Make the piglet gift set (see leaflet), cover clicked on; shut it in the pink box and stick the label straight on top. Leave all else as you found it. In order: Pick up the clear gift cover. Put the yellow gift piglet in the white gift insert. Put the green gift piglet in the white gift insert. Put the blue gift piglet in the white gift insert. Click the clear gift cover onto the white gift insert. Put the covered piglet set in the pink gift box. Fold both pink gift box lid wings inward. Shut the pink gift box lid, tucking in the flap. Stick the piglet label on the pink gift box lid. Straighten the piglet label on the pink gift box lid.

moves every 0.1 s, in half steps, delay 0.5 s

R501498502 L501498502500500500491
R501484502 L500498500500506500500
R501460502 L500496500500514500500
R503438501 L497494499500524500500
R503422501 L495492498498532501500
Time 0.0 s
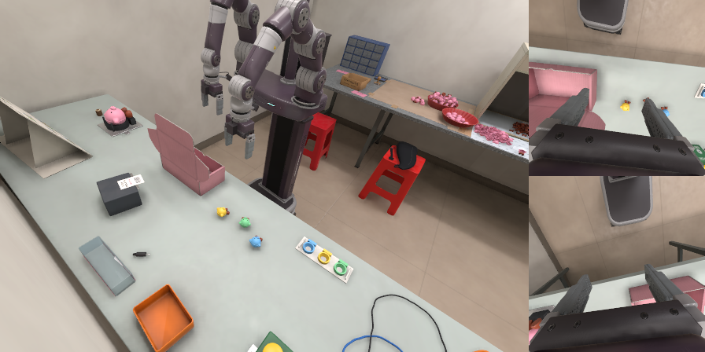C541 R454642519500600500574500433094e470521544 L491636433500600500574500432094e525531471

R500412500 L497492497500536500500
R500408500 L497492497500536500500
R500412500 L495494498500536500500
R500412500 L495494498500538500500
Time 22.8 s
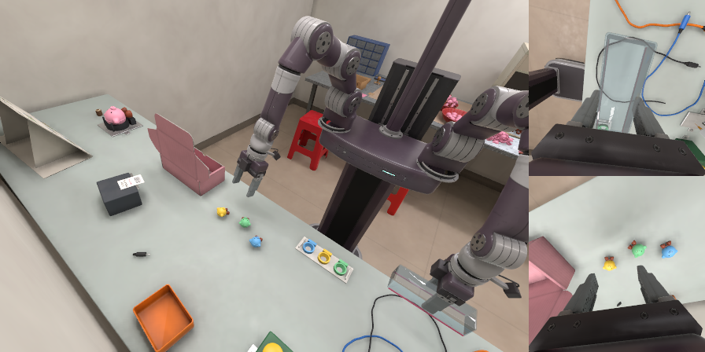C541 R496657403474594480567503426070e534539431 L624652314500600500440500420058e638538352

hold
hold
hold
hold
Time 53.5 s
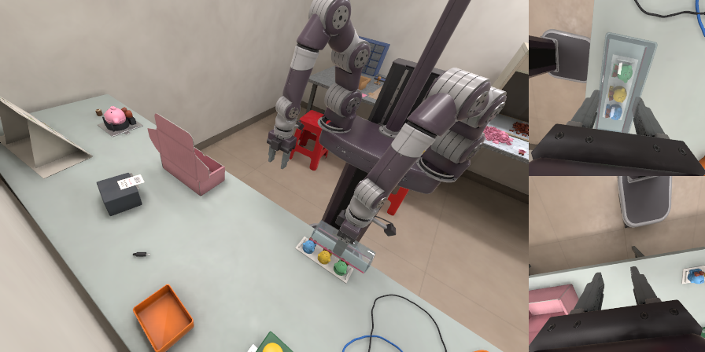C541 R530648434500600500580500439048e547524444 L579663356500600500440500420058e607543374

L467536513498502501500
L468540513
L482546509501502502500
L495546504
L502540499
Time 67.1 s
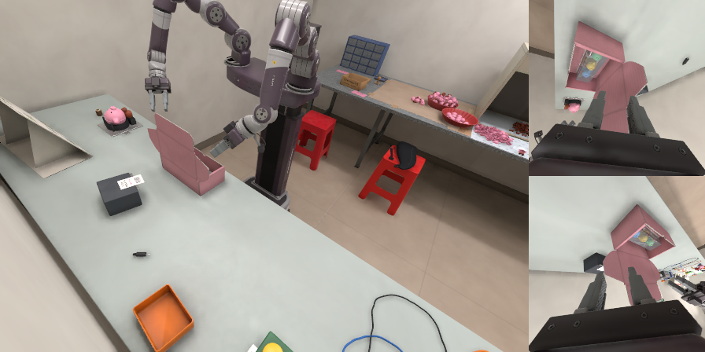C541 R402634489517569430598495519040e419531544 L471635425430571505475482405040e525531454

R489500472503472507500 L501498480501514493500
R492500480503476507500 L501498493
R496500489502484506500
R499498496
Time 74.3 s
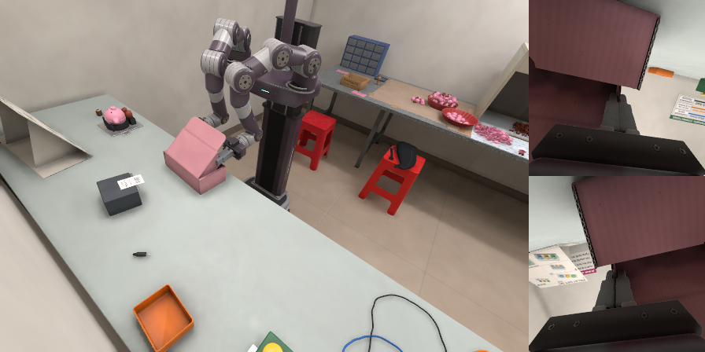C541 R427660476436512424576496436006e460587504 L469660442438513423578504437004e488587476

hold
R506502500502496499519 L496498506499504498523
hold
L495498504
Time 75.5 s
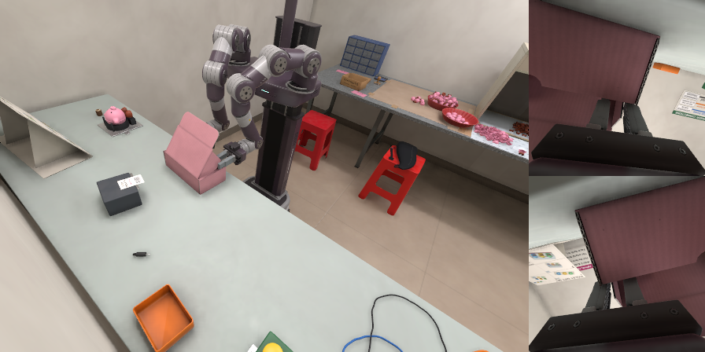C541 R429663476438506421578496438025e461594506 L469663444435505424576504435026e489595477

R466458522488466496500 L514488477496518469500
R477452501483466496500 L500494483495512465500
R487452490482466499500 L495498487495508465500
R490456487484466504500e467486531 L495498487495506465500e503432518
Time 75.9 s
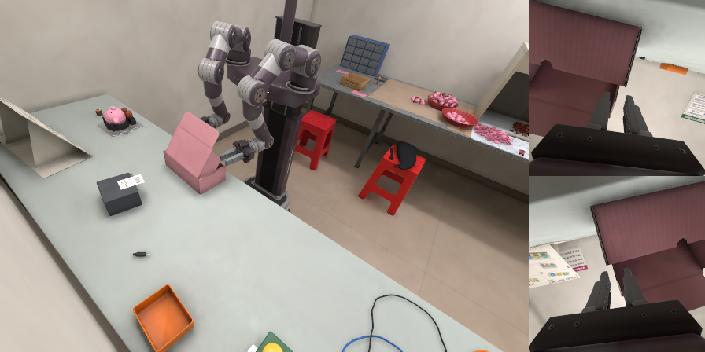C541 R432659487451507413587496451038e446591519 L479659445423507436564504424003e510590460

R493460488487466510500 L496496484495508465500
R493462492489466511500 L495496487495508465500
R493466492491466515500 L495496487495508465500
R495470493491468516500 L495496487495510465500
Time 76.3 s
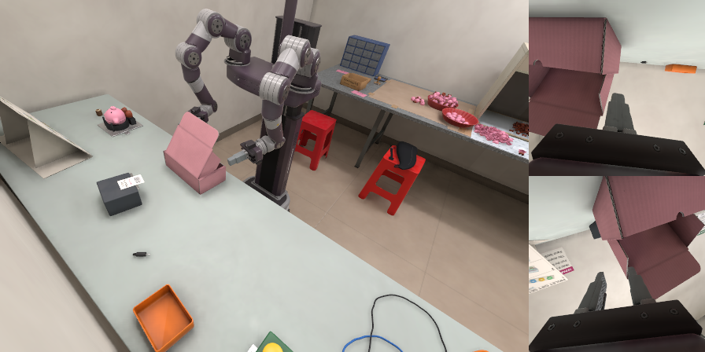C541 R426650490473500404596489473039e425585536 L482657440420523445554488417000e518577452

R498472494493470520500 L495496487495512465500
R498474494494470522500e508486520 L495496487495512465500e495470509
R499478496494472522500 L497494486495512465500
R501480497496474521500 L497492486495512465500
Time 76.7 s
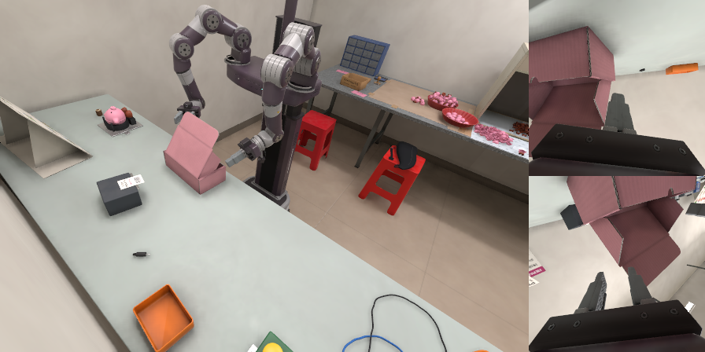C541 R425643488494491401600493495039e419581541 L481657437425539447546473415000e518567455

R501480497496472523500 L497494486495514467500
R499480496497472525500 L496494484497514467500
R499484496499474524500 L496492484497514467500
R501484497499476524500 L496492484497516467500
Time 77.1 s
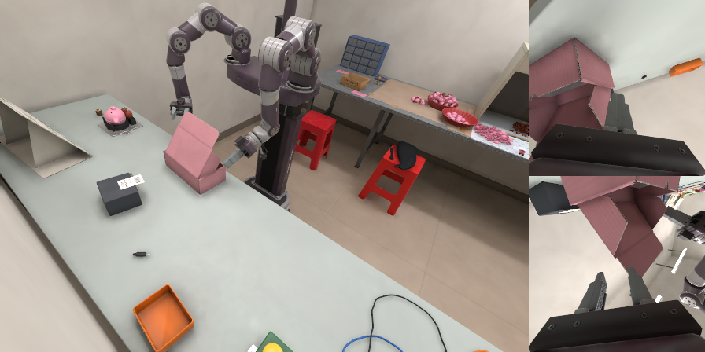C541 R423637486519486403598508518039e417577546 L479657434433556451529460413000e516555457

R502484499499476524500 L496492484500516468500
R500484500499474524500 L496492484502516467500
R500486500501476523500 L496492484503516469500
R500488500502476525500 L495492483503516469500
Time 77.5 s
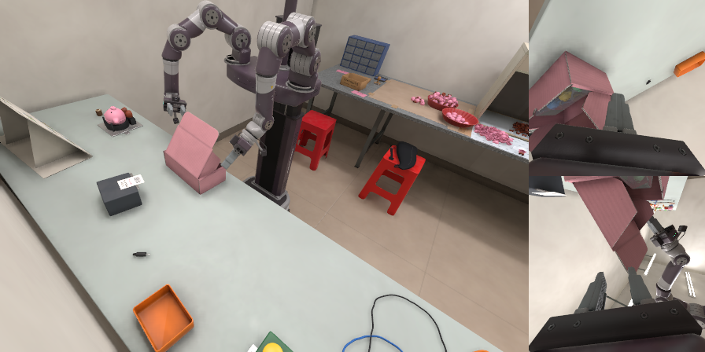C541 R423633485540488409590525537039e416574546 L478656431444570456509452413000e514546460

R500490500502480521500 L495490483505516470500
R500490500500486515500 L495490483508518471500
R501494502499492509500 L496488480508518473500
L498490484510516477500
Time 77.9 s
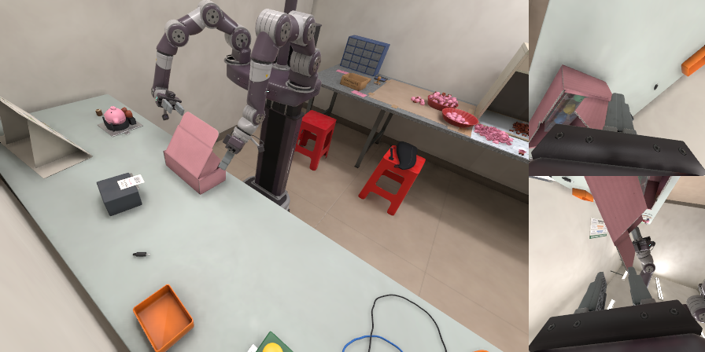C541 R423630485558497419575540552039e415570545 L477654427458582462486453413000e512539463

L497492486513514478500
L493490483513516480500
L494488481515520479500
L494488481520520479500
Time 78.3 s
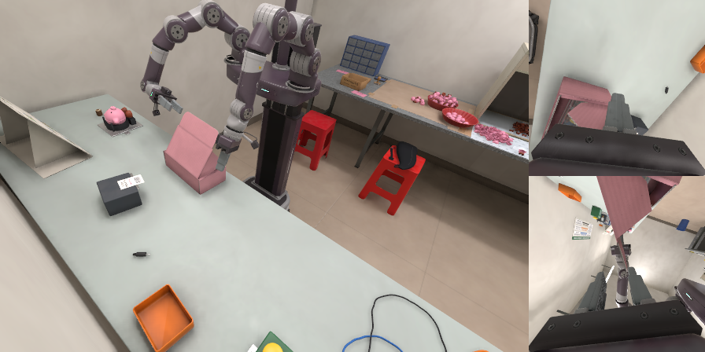C541 R422628485570508429559551563039e415566543 L475652422475593471462464415000e509536463

L493486481521520483500
L492488486517516489500
L497492493512510493500
L501496497505506496500
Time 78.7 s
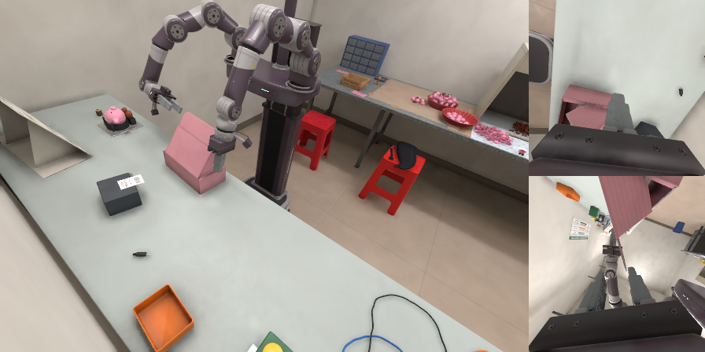C541 R422628485570508429558551563039e415566543 L474651419487597481448477417000e507537461

hold
hold
hold
R518504497496498506496
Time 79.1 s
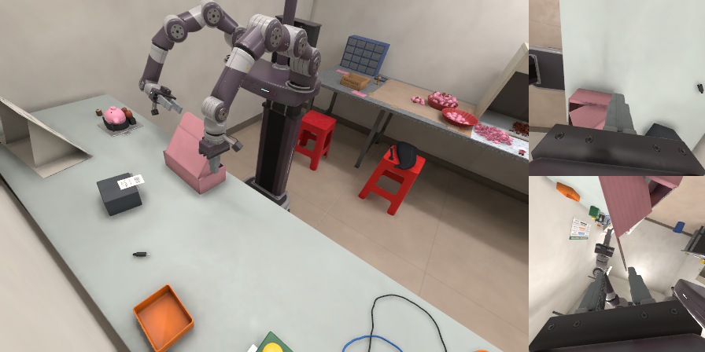C541 R422628484570508429558551563039e415566543 L472648415498600497435496424000e506544458

R536510492493498509484
R547512483490500508500
R549512478492500507500
R542510477495500504500
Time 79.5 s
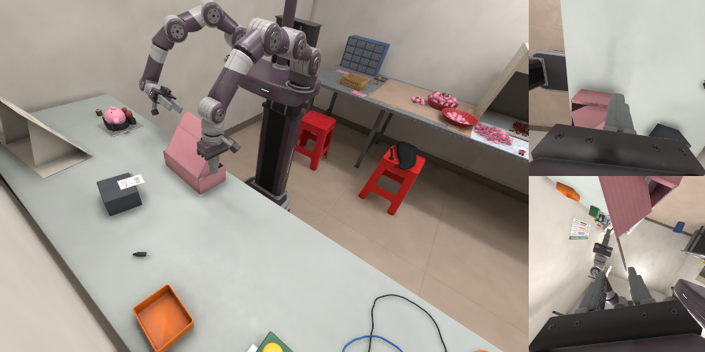C541 R422628485570508429558551563039e415566543 L471648415500600499433499426000e505545457

R529504480498500501476 L498498505
R515500490 L480496521
R506500500499500503500 L460494540
R507506508494502507500 L442494560
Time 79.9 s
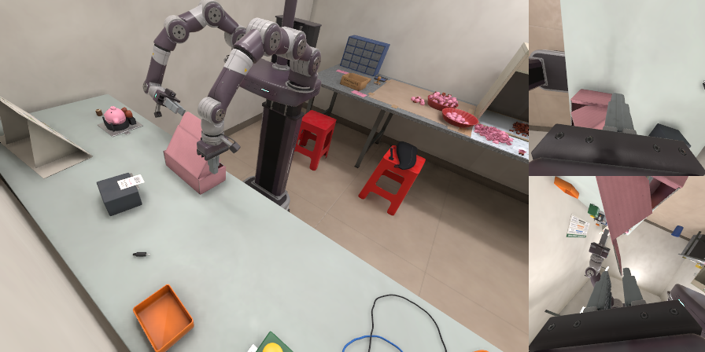C541 R428630482570508429555557561023e417566541 L471648415500600499433499426000e505545457

R512512513487502512500 L431494571
R516518517481500518500 L428494572
R518522519477500522500 L428496572
R518524519475500523500 L431502569
